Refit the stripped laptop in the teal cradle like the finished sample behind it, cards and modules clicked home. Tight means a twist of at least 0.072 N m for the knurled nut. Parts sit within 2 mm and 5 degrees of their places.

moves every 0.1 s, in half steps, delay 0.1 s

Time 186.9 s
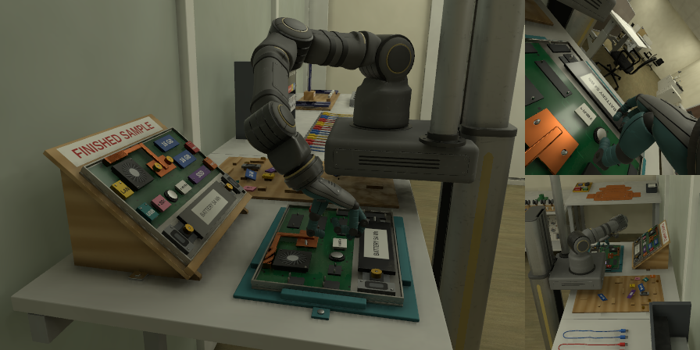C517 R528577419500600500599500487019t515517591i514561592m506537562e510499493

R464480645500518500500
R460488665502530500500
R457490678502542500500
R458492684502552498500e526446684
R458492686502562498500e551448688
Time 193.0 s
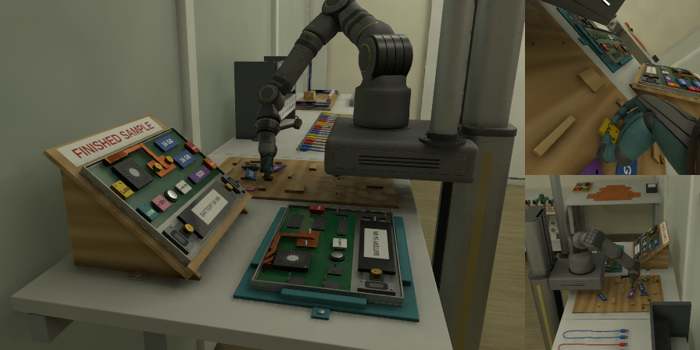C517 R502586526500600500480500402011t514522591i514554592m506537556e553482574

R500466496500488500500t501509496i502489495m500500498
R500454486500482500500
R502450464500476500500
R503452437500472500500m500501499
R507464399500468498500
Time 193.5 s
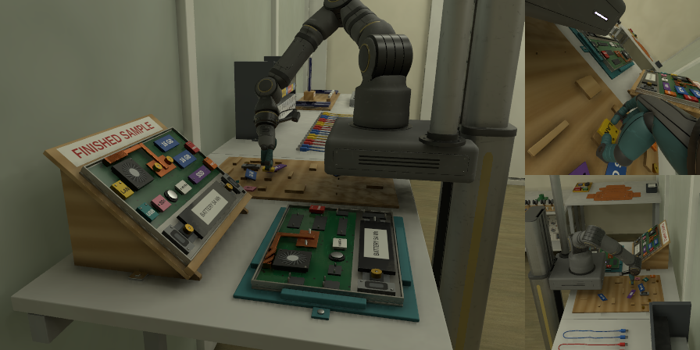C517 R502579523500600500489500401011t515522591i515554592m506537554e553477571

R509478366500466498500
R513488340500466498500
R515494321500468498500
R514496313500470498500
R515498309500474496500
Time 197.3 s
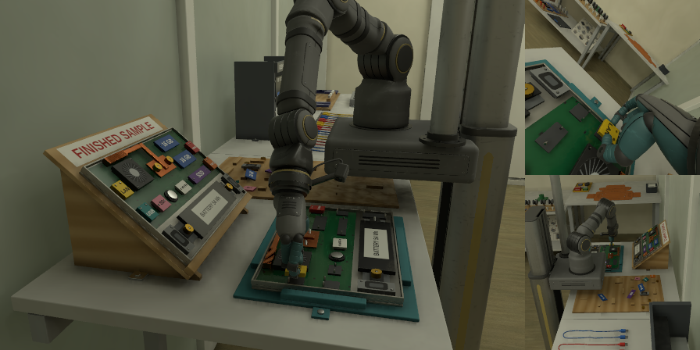C517 R511582396506600500477502403011t514522591i515554592m506538553e528481477

R498506500
R498510500
R500512502
R500512502
R500512502
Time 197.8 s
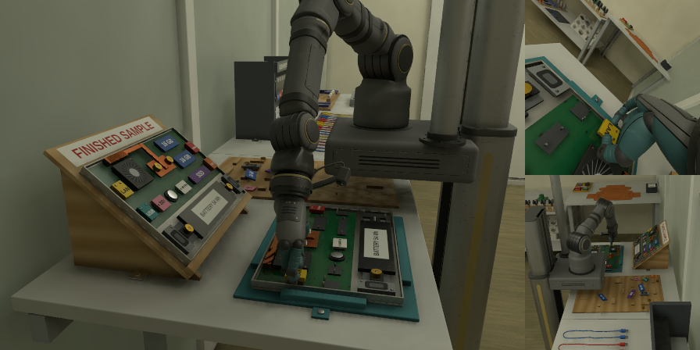C517 R511584396507600503476504403011t514522591i515554592m506538553e529482475

hold
hold
R500498502
hold
hold
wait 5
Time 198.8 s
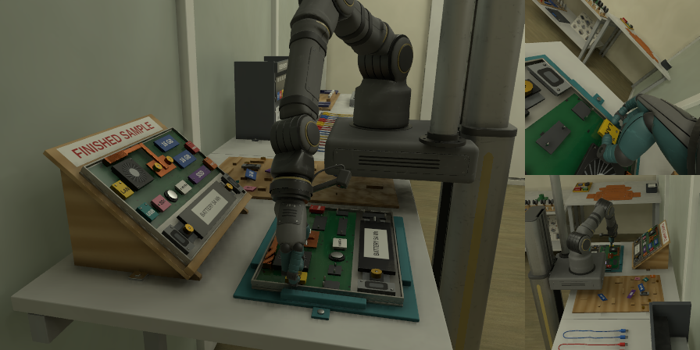C517 R511585396507600503476504403011t514522591i515554592m506538553e529482475

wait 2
R498504502
R498510502t502515493i503485492
R498514502t502519490i504481488
R500520502t502520489
R500524504
R500528504
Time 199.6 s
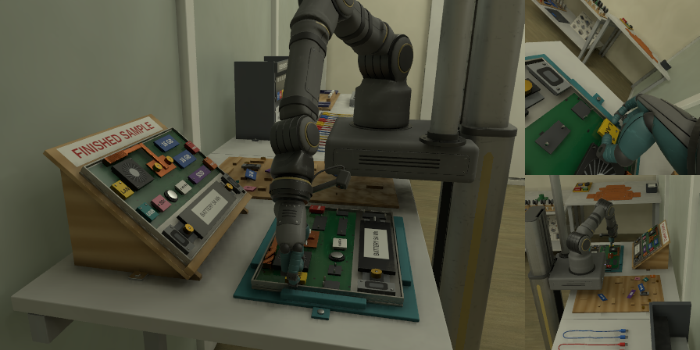C517 R511585396506600502475503403011t514522591i515554592m506538553e529483475

R500530504
hold
hold
hold
hold
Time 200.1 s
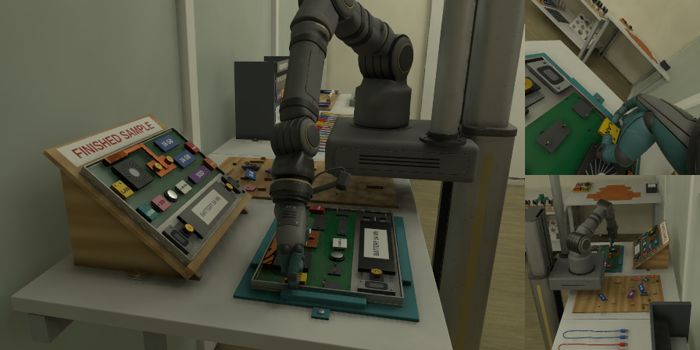C517 R511585396506600502475503403011t514522590i515555591m506538553e529483475

hold
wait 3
R500518502t501512496i502487495
R500510502t500502499i500497499
R500502502t500499500i500501500
R502494502t499498500
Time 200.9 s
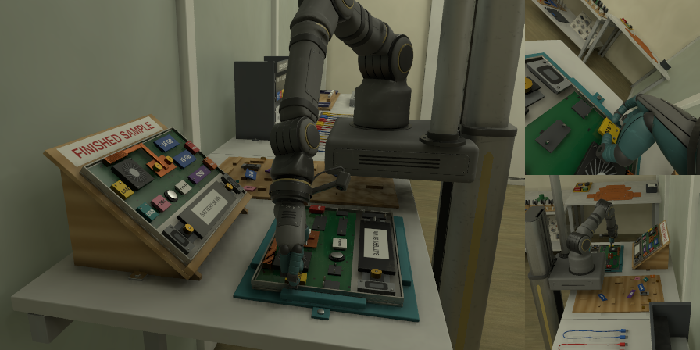C517 R511585396506600502475504403011t514522590i515555591m506538553e529483475

R500492500t499497500i499502500
hold
Rt500499500i499502500m500500501
R500494502i500502501m500499504
R502486504m500500505
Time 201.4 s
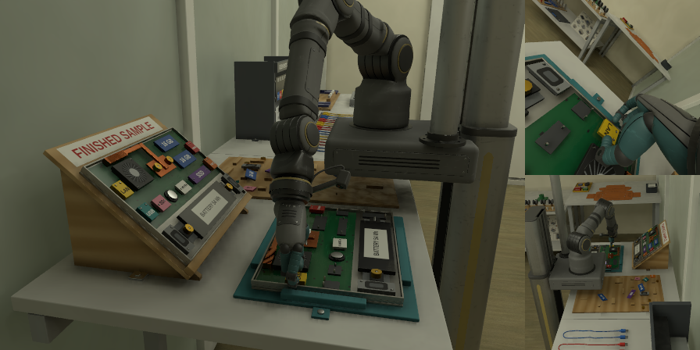C517 R511585396507600503476504403015t514520590i515558591m506537555e529482475

R507472507502500498500t500500501m500500505
R512448519504500496500i499501500m500500505
R516428532505500491500
R513414559507500489500m500499503
R510408587509500487500
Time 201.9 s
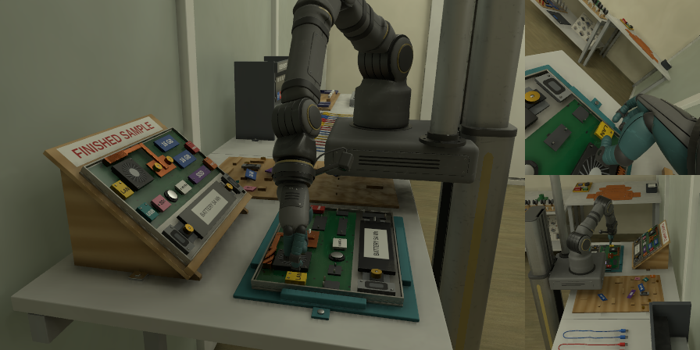C517 R513575400510599505476507403016t514520591i514559592m506537562e531475479

R500414625511498487500
R491424656511498487500
R482436681511498487500
R473446696509498489500
R466456701509496491500
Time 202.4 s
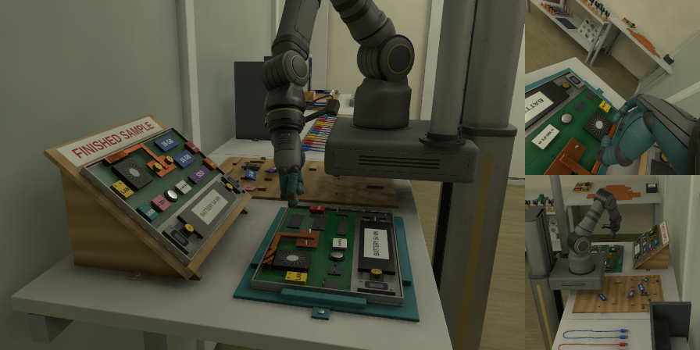C517 R512561428517598510477514404016t514520591i514559592m506536563e531460503

R458464700507496493500
R449474695
R440486690502498498500e533482601
R431498681498498500500
R420510674496498504500
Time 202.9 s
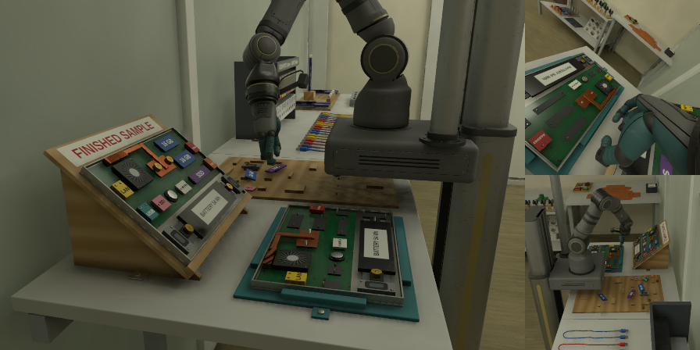C517 R502556464519597513479517404016t514520591i514559592m506536563e537455525

R412520667493498509500
R403530662491498513500
R397540658490498515500
R392546655490498517500
R392548651490498517500
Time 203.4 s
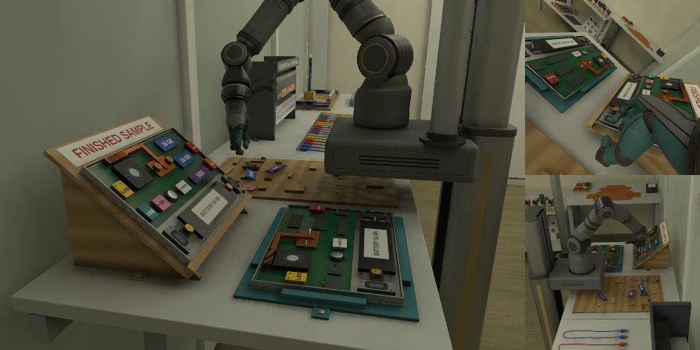C517 R484562494512599507479510403016t514520591i514559592m506536563e534462543

R395548642490498517500
R407546627492498515500
R421540607491498513500
R440532579495500511500
R458522555497500508500
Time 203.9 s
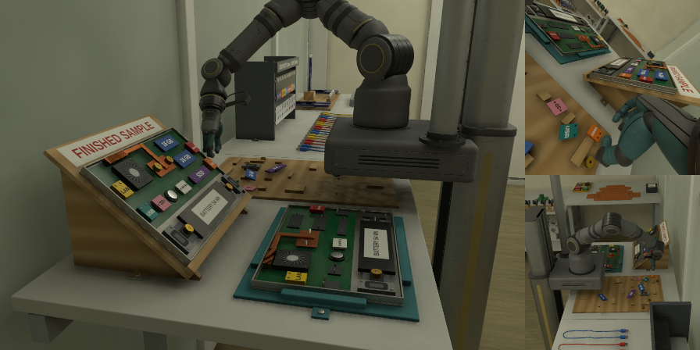C517 R466570517503600501480501402016t514520591i514559592m506536563e529476555

R475512531
R488506515
hold
hold
hold
hold
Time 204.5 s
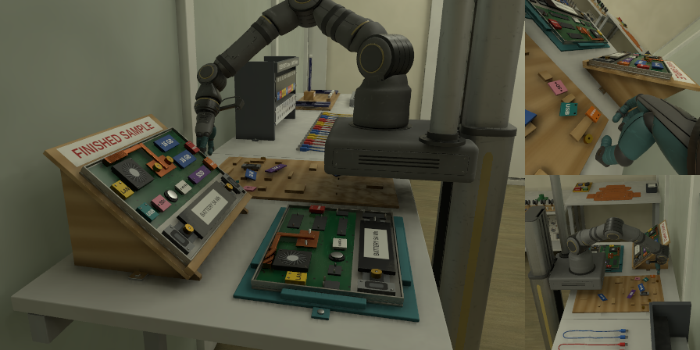C517 R463572521500600501480501402016t514520591i514559592m506536563e528479557

hold
hold
R500498498
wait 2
R500506500498504500500t500502499i500498499
R500516500498510500500t501509497i501492497m500500498
R500532500498518500500t500503499i500497499m500501500
R500546500500526500500t501509497i501492497m500500498
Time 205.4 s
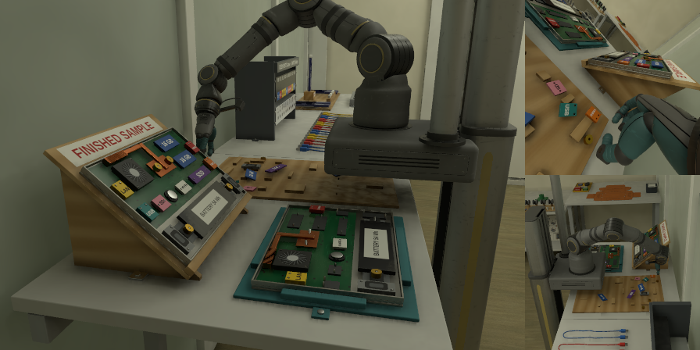C517 R463574521500600500476500403008t514525589i515554590m506536562e528480557

R500556500500530500500t500497502i499503502m500500501
R500560500500532500500
R500556498500528502500t500495502
R500550498500520502500
R500540500
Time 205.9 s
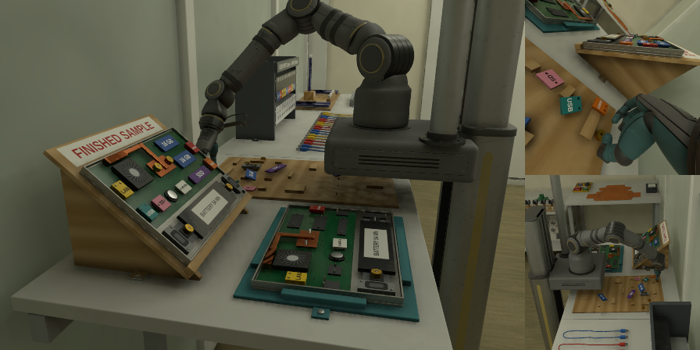C517 R463584520500600500459500409012t514522591i514557592m506536562e527484559

R500530500500506500500
R500518500
hold
hold
hold
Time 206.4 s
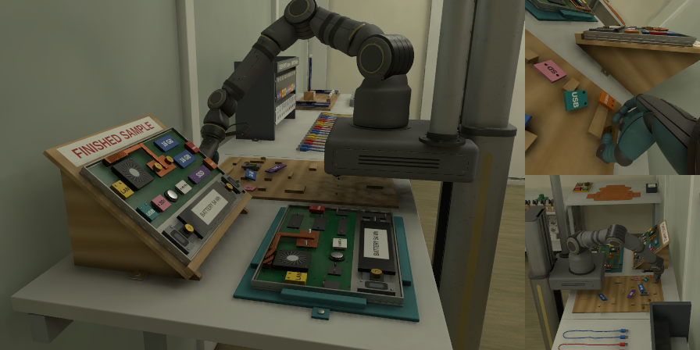C517 R463588520500600500456500410012t514522591i514557592m506536562e526487560

hold
Rt500505500i500495500
hold
Ri501495500
Ri501495500
Ri501495500
Rt500499499i500498499
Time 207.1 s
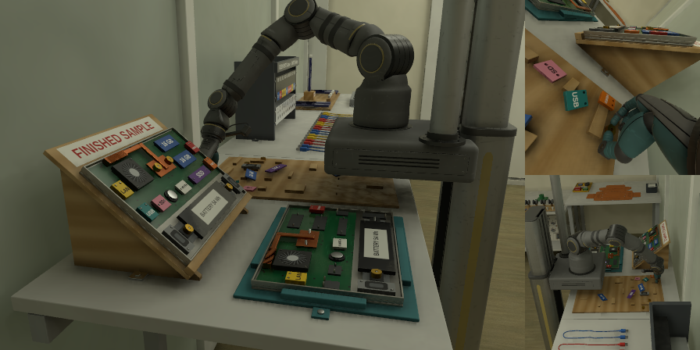C517 R463588520500600500456500410005t514526591i515551592m506536562e526487560

Rt501503498i501496497m500500498
Rt501507496i501493495m500500497
Rt501508496
Rt501509496i502491496m500500497
Ri502491496m500500497
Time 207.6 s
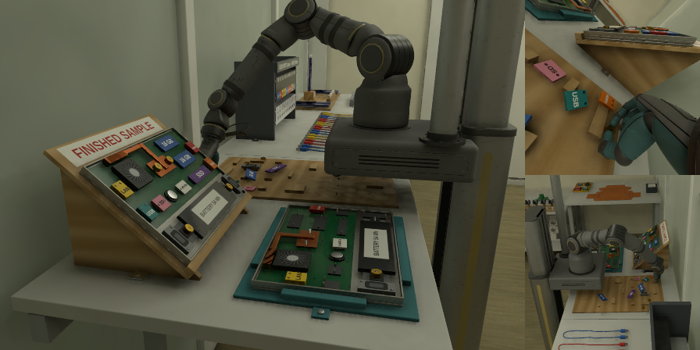C517 R463588520500600500456500410004t515526590i515550591m506536560e526487560

hold
Rm500500497
hold
hold
R500494502i501491495m500500498
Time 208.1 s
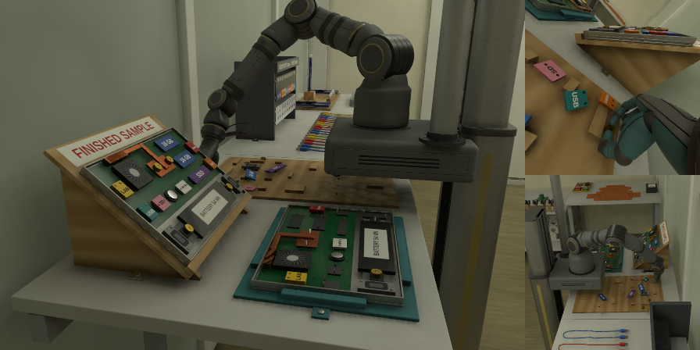C517 R463588520500600500456500410004t515527590i516550592m506536555e526487560

R500488502
R500474502
R500464500m500501499
R500454500
R500452500
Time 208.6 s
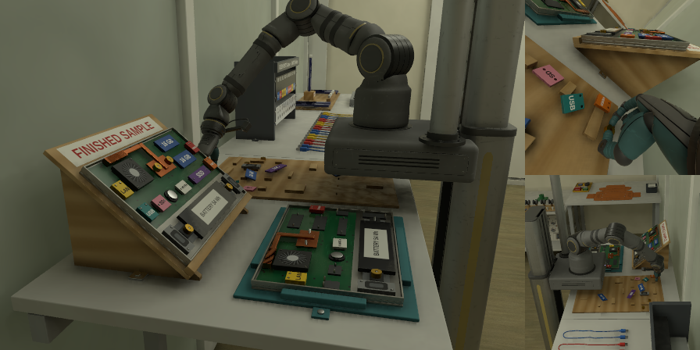C517 R463584520500600500456500410004t515527590i516550592m506537553e528484559

R500460500
R500468500
hold
hold
hold
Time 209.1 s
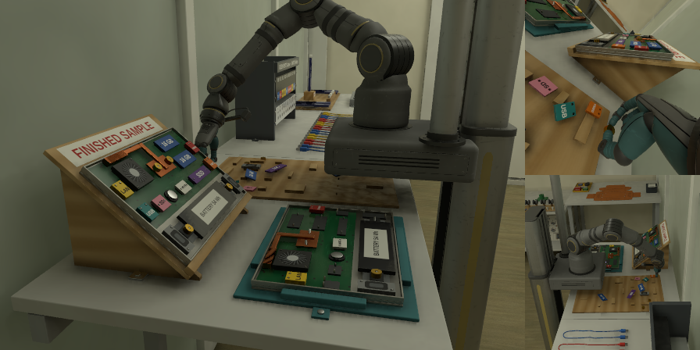C517 R463578520500600500456500410004t515527590i516550592m506537553e529480558

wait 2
R505492491500504500500
R514482476500508500500
R529464451498516500500
R544448423498526500500
R562432391498536500500
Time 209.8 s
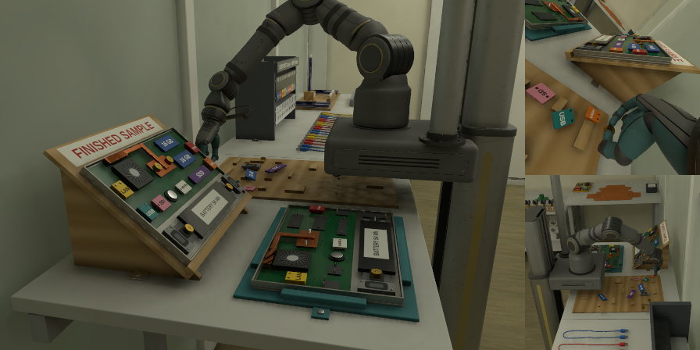C517 R465575516500600499452499412004t515527590i516550592m506537553e532474556

R577424363500544500500
R592420345500550500500
R599422336500554500500
R601432338500554500500
R599446342500554500500
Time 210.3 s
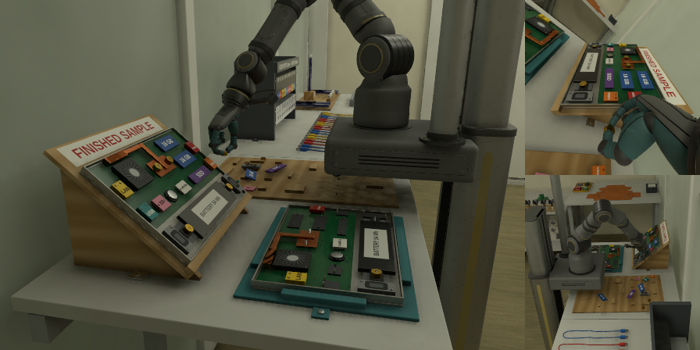C517 R480560489499600499428499431004t516527590i516550592m506537553e543455537

R593462343498552500500e570448347
R591474341498554502500e541476381
R593492337498554500500
R601514336498556498500
R603536338500554496500
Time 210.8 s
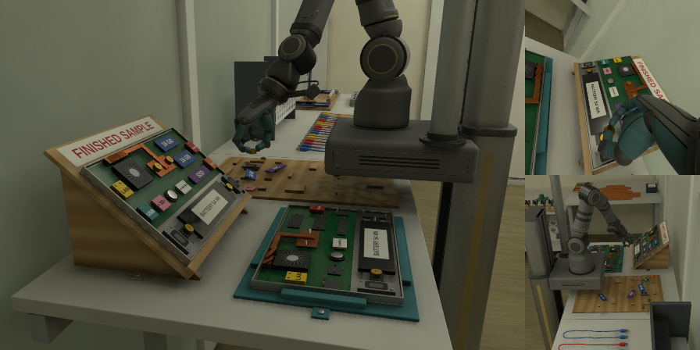C517 R496554457497600499409497460004t516527590i516550592m506537553e546450515

R600552344500552498500
R588568364502546500500
R574582387502538502500t501509497i501490494
R556594421502528502500
R537602450500518502500
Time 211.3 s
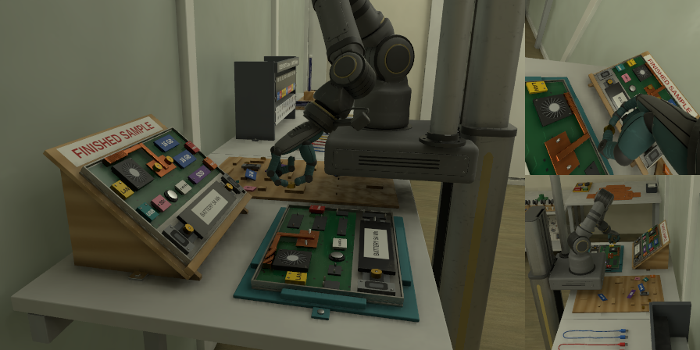C517 R513565430498600499401498490004t516527590i516550592m506537553e528468491

R519596476500510502500
R509580489
R502554498
R500530500
hold
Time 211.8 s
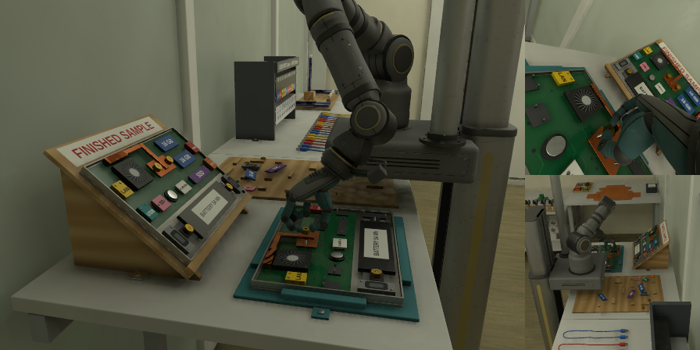C517 R516581425497600500400497496004t516527591i516549592m506537553e526479481

hold
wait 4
R500498504
hold
hold
hold
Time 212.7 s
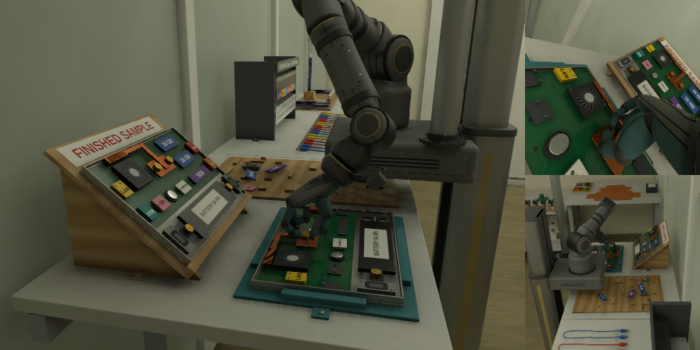C517 R516582425497600500400497496004t516527591i516549592m506537553e526479481

R498498502
R498498502498500496500
R498500504495500494500
R498502504
R498506502
R498510502498502498500
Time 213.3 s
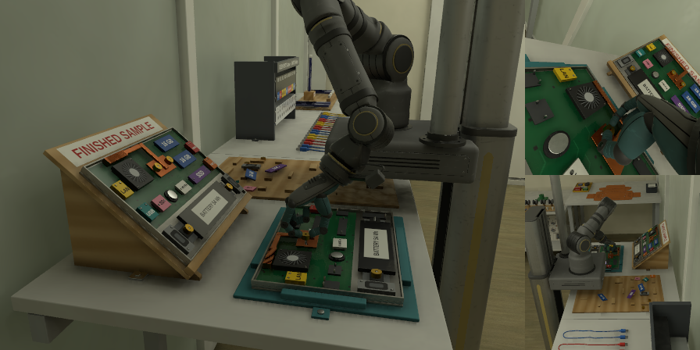C517 R516582425500600498400499496004t516527591i516549592m506537553e525479482

R500512502
R500512502
R500498502500500500500t499508497
hold
hold
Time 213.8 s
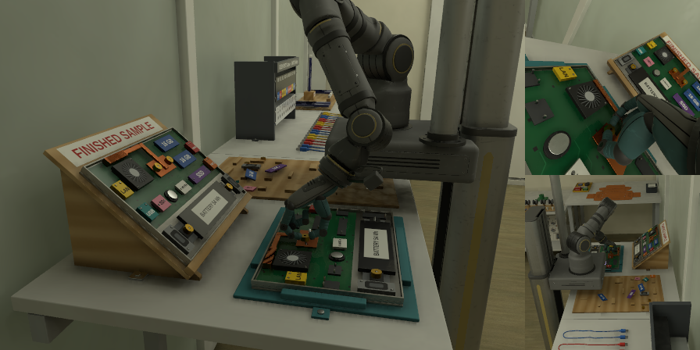C517 R516583425500600498400500497004t516526590i516549592m506537553e525479482

hold
hold
hold
R498498502500500498500t500505498i500495497m500501499
R498498500497500494500t500504498i500497498
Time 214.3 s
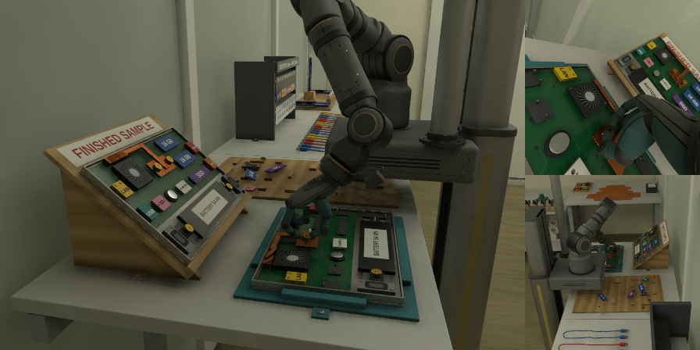C517 R517582425500600498400500497005t515526591i516548591m506538553e525479482

R498498500497502492500t500505497m499500500
R498502502m500499501
R498504502
R500508502
R500510502
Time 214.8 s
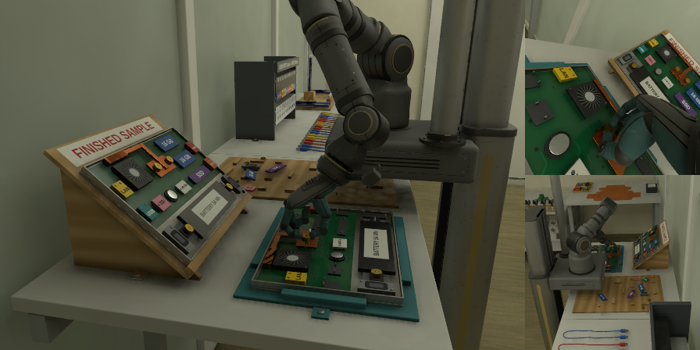C517 R516583425503600497400503497005t515525591i516549591m506537553e524479483

R498512502i500497499
R498510502
R500498502
Rt501506498i501495498
hold
